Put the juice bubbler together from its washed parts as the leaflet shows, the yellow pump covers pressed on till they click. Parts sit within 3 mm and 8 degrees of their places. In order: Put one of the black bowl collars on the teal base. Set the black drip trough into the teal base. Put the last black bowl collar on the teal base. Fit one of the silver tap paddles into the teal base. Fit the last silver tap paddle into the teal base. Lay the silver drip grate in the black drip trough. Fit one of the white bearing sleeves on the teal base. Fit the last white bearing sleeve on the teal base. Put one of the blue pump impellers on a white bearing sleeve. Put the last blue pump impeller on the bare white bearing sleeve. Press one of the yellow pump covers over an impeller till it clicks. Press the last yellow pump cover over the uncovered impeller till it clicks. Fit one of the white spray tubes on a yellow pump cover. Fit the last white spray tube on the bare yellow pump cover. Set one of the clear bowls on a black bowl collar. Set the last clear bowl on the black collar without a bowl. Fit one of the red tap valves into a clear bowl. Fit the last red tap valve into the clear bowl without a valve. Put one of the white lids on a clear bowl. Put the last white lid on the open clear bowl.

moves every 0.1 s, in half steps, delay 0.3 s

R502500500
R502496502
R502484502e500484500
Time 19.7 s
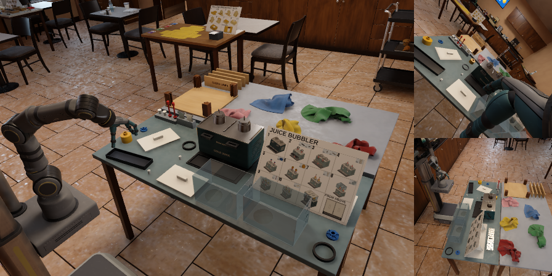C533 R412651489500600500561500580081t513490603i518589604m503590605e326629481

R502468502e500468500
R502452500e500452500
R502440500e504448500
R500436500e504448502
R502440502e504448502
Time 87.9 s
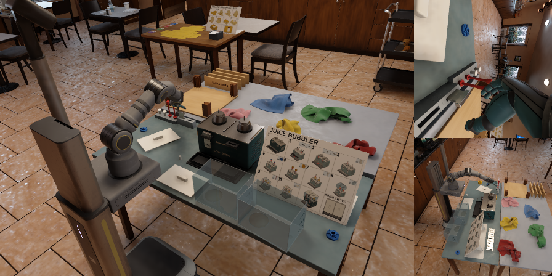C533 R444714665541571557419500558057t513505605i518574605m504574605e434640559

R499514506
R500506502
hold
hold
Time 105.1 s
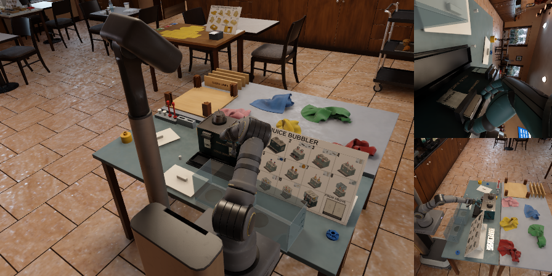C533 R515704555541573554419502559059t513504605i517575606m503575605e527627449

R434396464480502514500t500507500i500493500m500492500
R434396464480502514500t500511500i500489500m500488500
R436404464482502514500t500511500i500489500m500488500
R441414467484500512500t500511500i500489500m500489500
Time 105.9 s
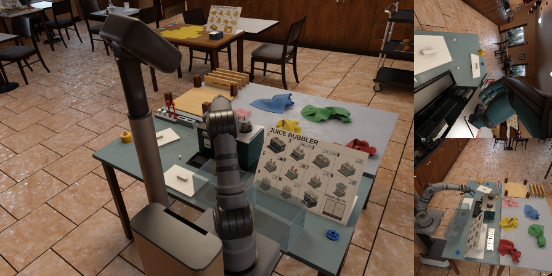C533 R494674544530587540419501559029t513518605i517560606m503559606e503611437

R491484495496500504500t500512497i500491498m500495499
R495488495t500501500i501500500m500499500
R498492498m500501500
R500496498i500504501
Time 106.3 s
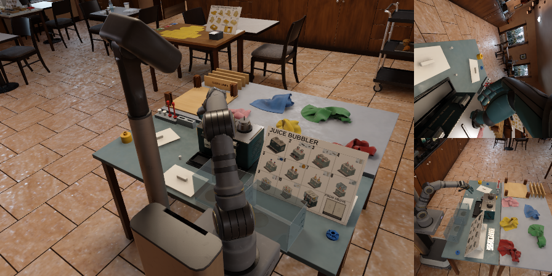C533 R490669542528589536419502559020t513523604i517555605m503556605e502611435

hold
hold
hold
hold
R504498498
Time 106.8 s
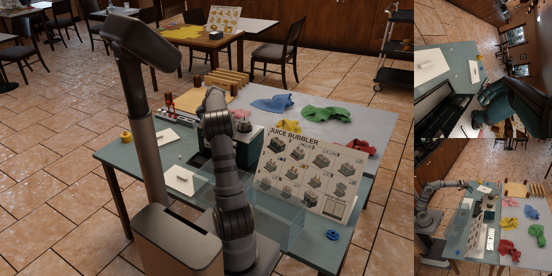C533 R490668542528589535419502559022t513522605i517556605m503557605e501611435

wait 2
B500498500
B500493500
B500485500
B500476500
B501468499
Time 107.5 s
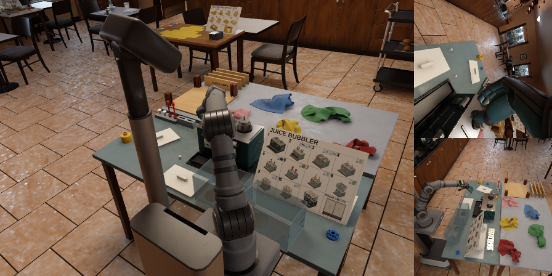C533 R490668542528589535419502559022t513522605i517556605m503557605e502611435

B501460499
B501453499
B501447500
B501441499
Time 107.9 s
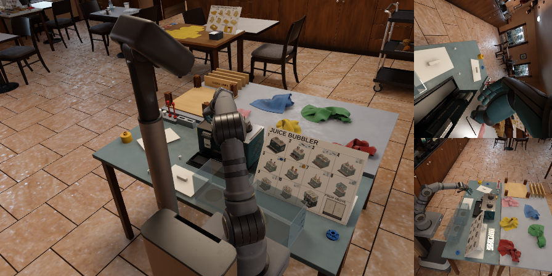C533 R500668535528589535419502559022t513522605i517556605m503557605e512610427

B501435499
B501431499
B501428499
B501425499
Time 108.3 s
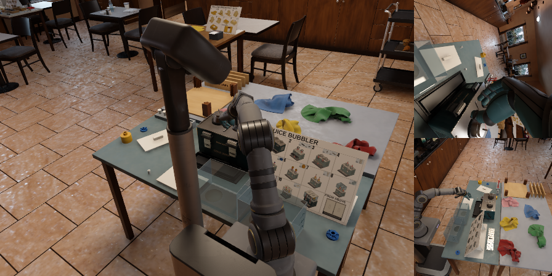C533 R519668521528589535419502559022t513522605i517556605m503557605e531610414

B501423499
B502422499
B502423499
B501424499
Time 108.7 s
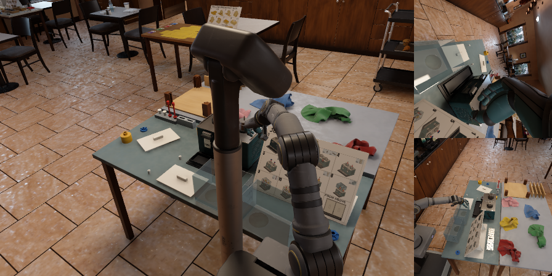C533 R543668503528589535419502559022t513522605i517556605m503557605e554611396

B501426499
B501429499
B501433499
B501438499
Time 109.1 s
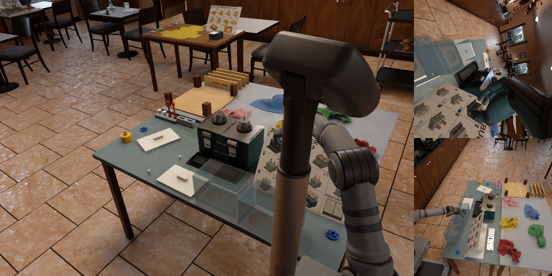C533 R568668485528589535420502559022t513522605i517556605m503557605e579611378

B501443499
B501449499
B501456499
B501464499
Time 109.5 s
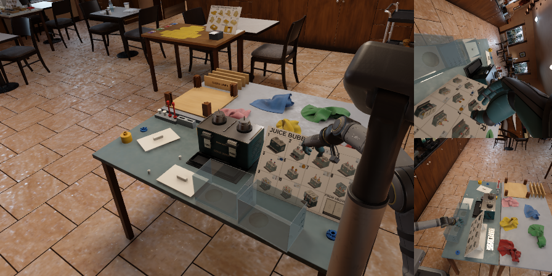C533 R589668469528589535420502560022t513522605i517556605m503557605e600611362

B500472500
B500481500
B500489500
B502496500
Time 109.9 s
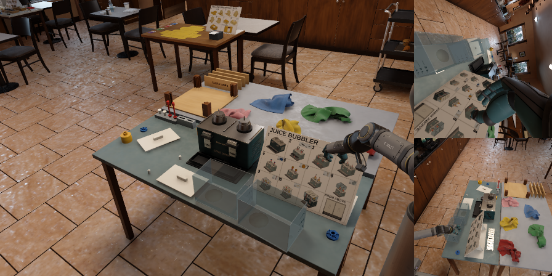C533 R602668460528589535420502560022t513522605i517556605m503557605e612611353

B506500500
B514501500
B522501500
B530501500
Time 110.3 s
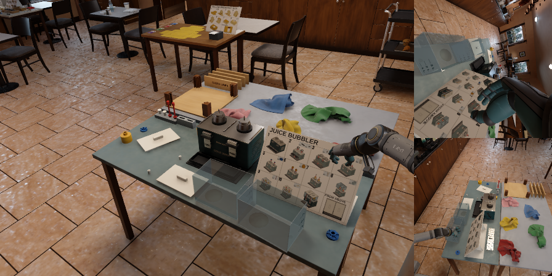C533 R604668459528589535420502560022t513522605i517556605m503557605e615611352

B537501500
B545501501
B552502501
B558502500
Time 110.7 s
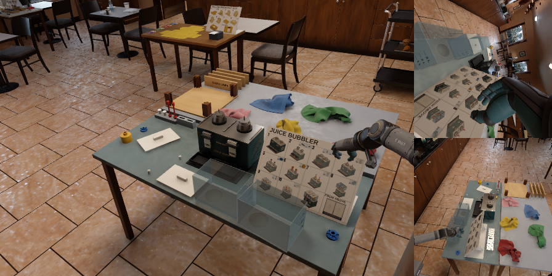C533 R611668468528589535420502560022t513522605i517556605m503557605e621611361

B562502500
B567502501
B571502501
B574502501
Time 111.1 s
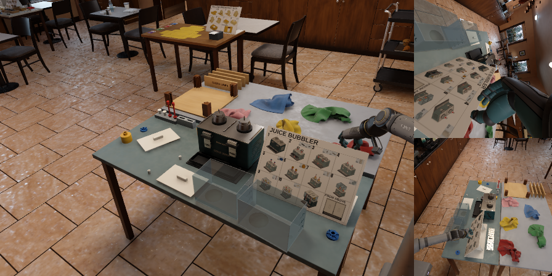C533 R624668486528589535420502560022t513522605i517556605m503557605e634611379

B576502500
B578503500
B578503501
B578502501
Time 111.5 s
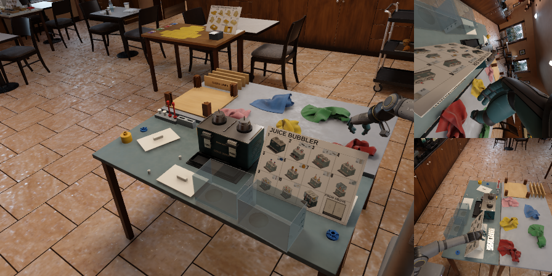C533 R641668509528589535420502559022t513522605i517556605m503557605e652611403

B576502501
B574502500
B570502500
B566502501
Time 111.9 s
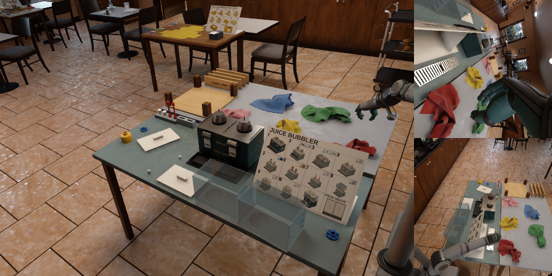C533 R659668535528589535420502559022t513522605i517556605m503557605e670611428

B562502501
B557502501
B550501500
B543501500
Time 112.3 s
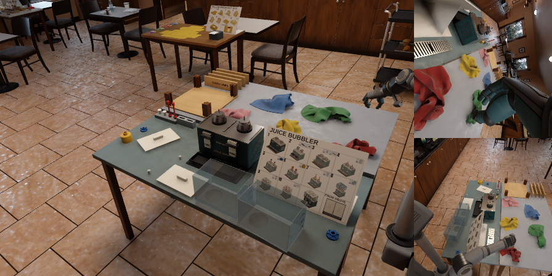C533 R675668557528589535419502559022t513522605i517556605m503557605e686611450

B536501500
B529501500
B521501500
B513501500
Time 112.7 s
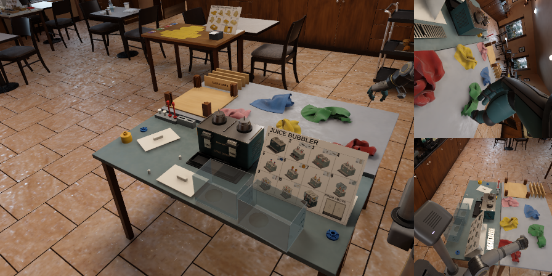C533 R686668571528589535419502559022t513522605i517556605m503557605e697611464

hold
hold
hold
hold
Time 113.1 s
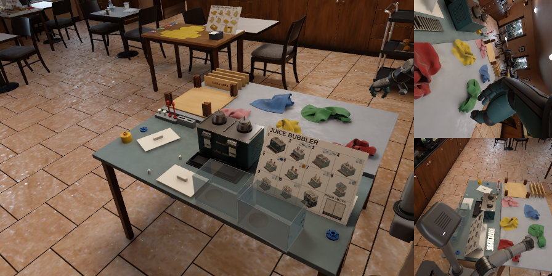C533 R689668577528590535419502559022t513522605i517556605m503557605e700611469

hold
R491508495498500504500
R475522487493500505500
R452542476487500511500
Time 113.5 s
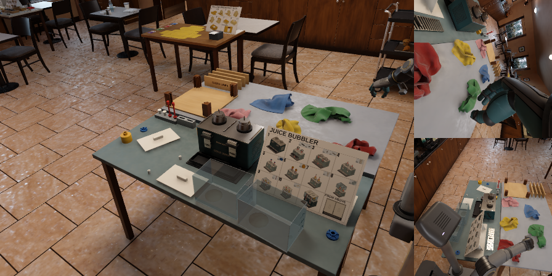C533 R689668576528589535419502559022t513522605i517556605m503557605e700611469

R435556470480500514500
R420570463478500518500
R410578459476500519500
R406582457473500521500
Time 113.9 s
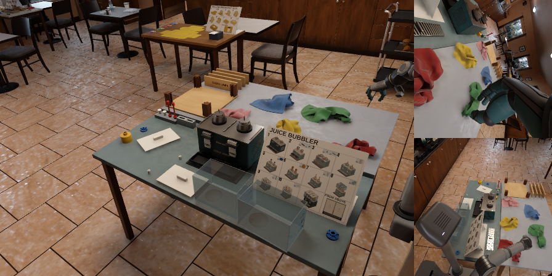C533 R682674573523593529419502559022t513522605i517556605m503557605e698611470

R404582457473500521500
R404582459473500521500
R406582457473500521500
R406584457473500521500
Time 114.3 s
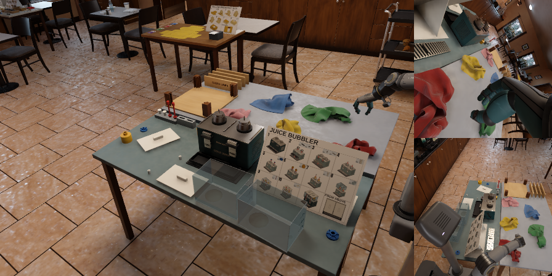C533 R666688566512598515419501559022t513522605i517556605m503557605e695614473

R406584457473500521500
R404584459473500521500
R406584459473502521500e481552538
R406584459473502521500
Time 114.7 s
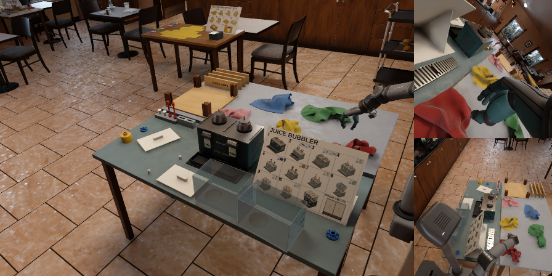C533 R649702558501600499419501559022t513522605i517556605m503557605e690620478

R406584459473500521500
R410582459475500521500
R416580462478500520500
R431570468480500518500
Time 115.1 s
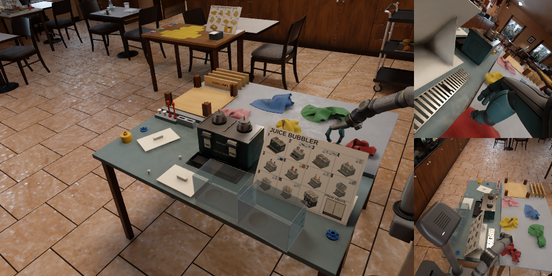C533 R632717550489598483419501559022t513522605i517556605m503557605e686629484

R446558476484500514500
R466540484489502511500
R477528487493502507500
R487518492
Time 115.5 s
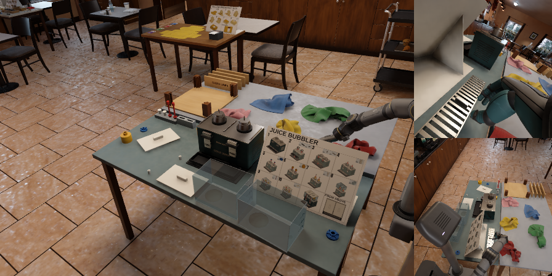C533 R619729544479593471419501559022t513522605i517556605m503557605e682641489

R493512495498500504500
hold
hold
hold
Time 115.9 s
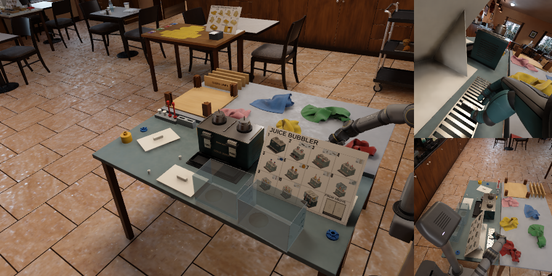C533 R615734542476592468420500560022t513522605i517556605m503557605e681645490

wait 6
R493504495500498500500
R485512490
R480520486
R483524488500498500500
R489522493
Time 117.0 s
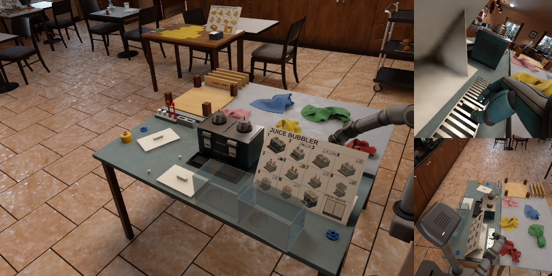C533 R614734542476591467419500559022t513522605i517556605m503557605e681646490

R496520496
R500514498
R502510500
hold
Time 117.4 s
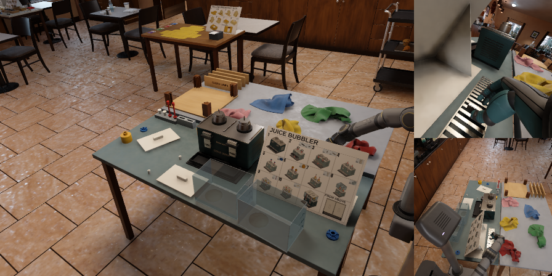C533 R611739540476591467419500558022t513522605i517556605m503557605e679649490

hold
hold
Rt500504500i500497500m500498501
Rt500506500i500495500m500496501
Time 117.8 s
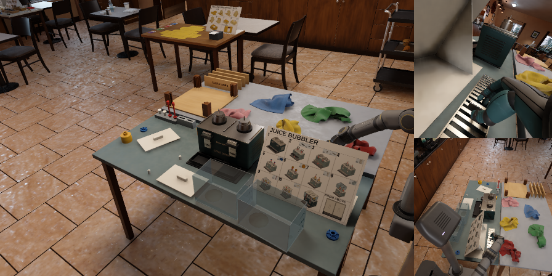C533 R611740540476591467419500558022t513522605i517556605m503557605e679651491

Ri500495500m500496500
R502500498t500506500i500494500m500495500
Rt500505500i500494500m500494500
Rt500505500i500494500
Rt499500500i500494500m500495500
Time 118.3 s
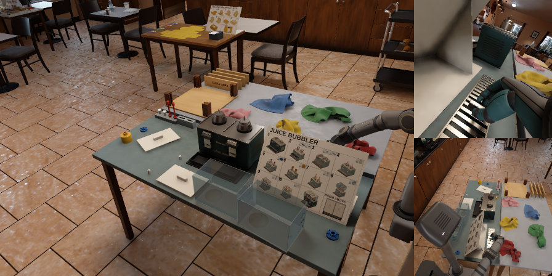C533 R611740540476591467419500558012t513528605i517551606m504553605e679651491

Ri500498500m500495500
Rt500500499i500499499m500495500
Rt500508498i500495498m500500499
Rt501514496i500493497m500500499
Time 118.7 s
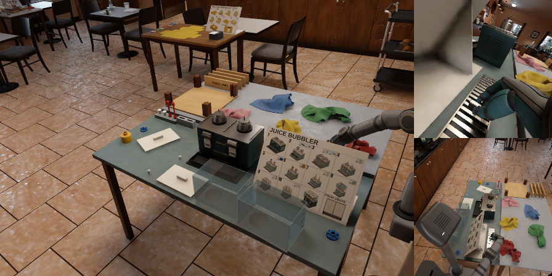C533 R611740540476591467419500558006t513528605i518547606m504547606e679650491

Rt502517495i499491497m500499498
Rm500497499
Ri499491497
Rt501514495m500496498
Ri500490496
hold
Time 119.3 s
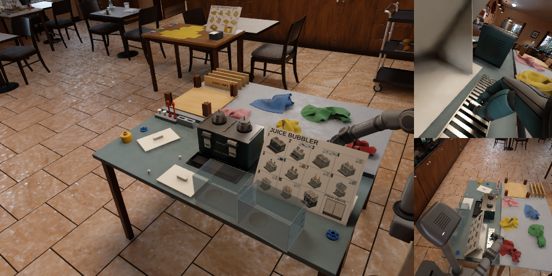C533 R611740540476591467419500558003t513530605i518546606m503547605e679650491

hold
R502482498t501510496i499493497m500498499
R502466500502504500500t501510497
R502444500508514501500e517442490
R506434501516524502500i499493498
R510426501520532500500t502512496
R516422502522536501500t502513496i499491497m501496499
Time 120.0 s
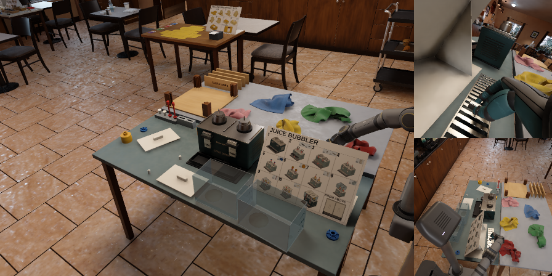C533 R611736540475592468420499560004t512530605i518546606m503547605e680646490

R521422507522538499500t502514495i499490496m501496498
R527426509521538496500e608470510
R535428514521540494500e613490515
R540426519519540494500
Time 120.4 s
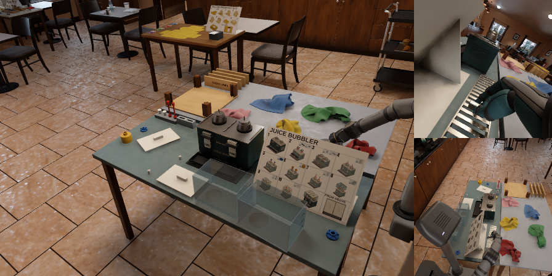C533 R613724542470594486434490574004t513531605i518546606m504548605e688633487

R543422525521542496500
R545424529519542496500e521458474
R552432534515544496500e506456468
R556434537510544497500
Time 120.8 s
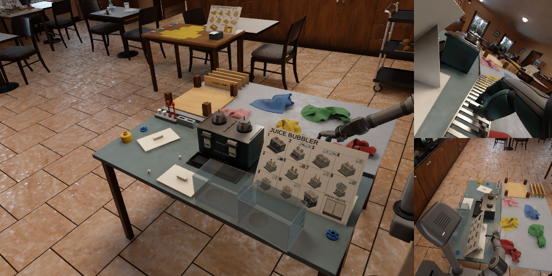C533 R619712545472596504453482586003t513531605i518546606m504547605e704630488

R562436537506546497500
R566434536504546498500
R571434530500546500500
R576434525498546502500
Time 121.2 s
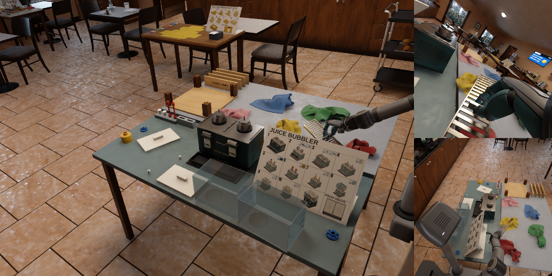C533 R628700552477596518476477594003t513531605i518546606m504547605e705622483

R579436515493546505500
R582438505491544507500
R583442496491544511500t503514495
R584444486490542515500
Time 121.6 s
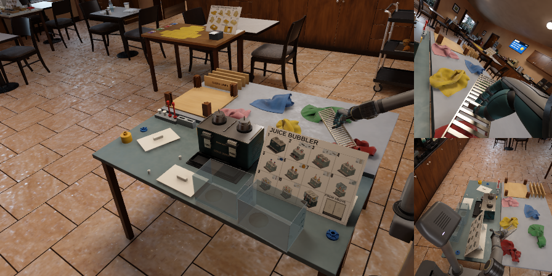C533 R641689557481596523503477597003t513531605i518546606m504547605e707616477

R583448477490540519500
R580452469490540521500
R579456463489538523500
R578458457489538523500
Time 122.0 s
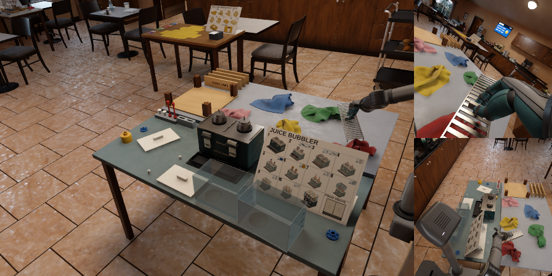C533 R655680555479595522529484595003t513531605i518546606m504547605e710609467

R582458451491534523500
R587458446492530521500
R587462446494520515500
R582464449
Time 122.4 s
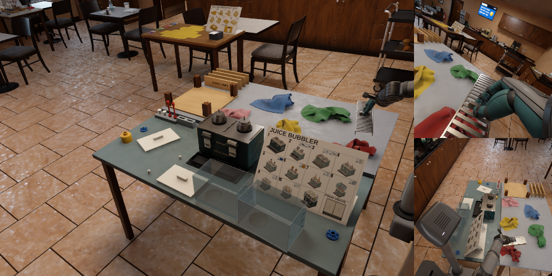C533 R667673549471593522550495586003t513531605i518546606m504547605e710603453

R580458453502504502500
R589450448
R597444441
R600446437
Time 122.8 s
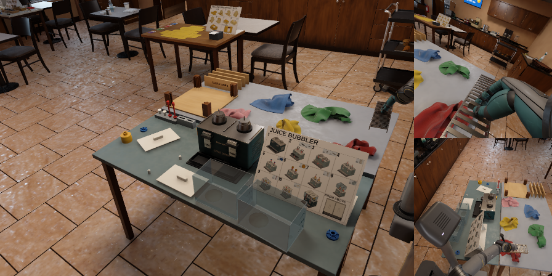C533 R681667540467592523558501581003t513531605i518546606m504547605e696600433

R593450440
R578460453
R560470465
R543480475
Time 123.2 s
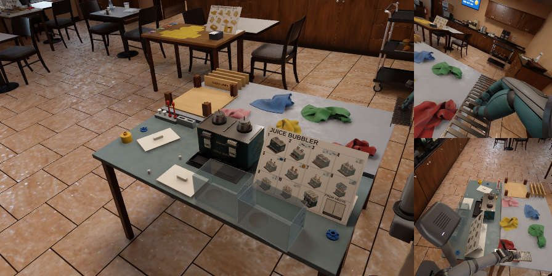C533 R697658530467591524558500581003t513531605i518546606m504547605e695602419

R530486483
R519490488
R513494493
R508496497
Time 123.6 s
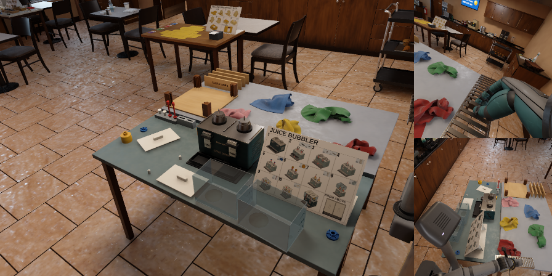C533 R705654524467591524558500581003t513531605i518546606m504547605e695603414

Rt504514495
hold
hold
hold
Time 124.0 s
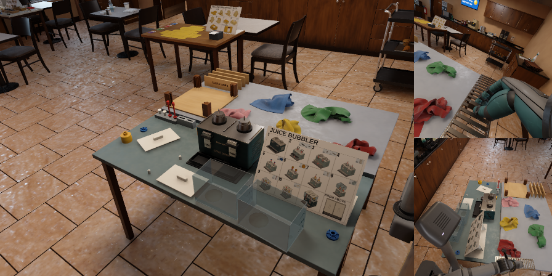C533 R707653523467591524558500581003t513531605i518546606m504547605e695603413

hold
R502500502
hold
hold
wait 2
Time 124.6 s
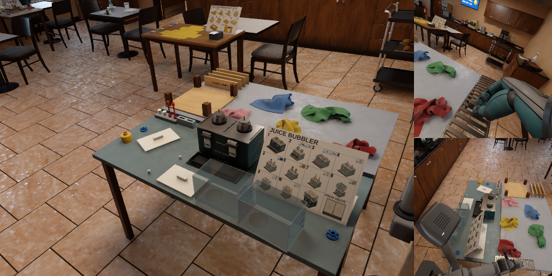C533 R707653524467591524558500581003t514531605i518546606m504547605e695603413

B495500500
B488500500
B479500500
B472499500
B464499500
B457499500
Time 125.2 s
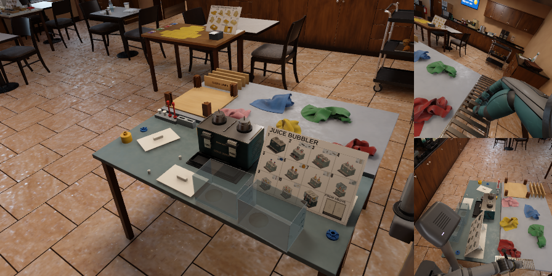C533 R705653522467591523558500581003t514531605i518546606m504547605e693603410

B450499500
R500498498 B444499500
B438499500
B433499500
